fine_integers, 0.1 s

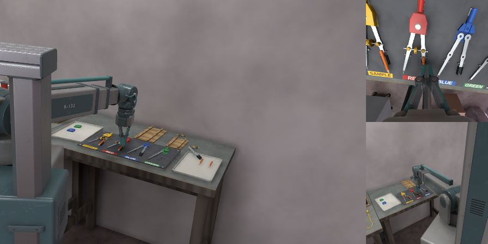R 522 -300 51, 0 0 -100, -24 -97 0, 0. Base. Camera -797 -334 607, 94 -16 -31, -12 -98 13
52180,-30006,5140,31180,-3756,33,0,0,0,0

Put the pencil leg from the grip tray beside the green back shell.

52405,-35046,6175,31139,-2168,258,1900,6,12,0
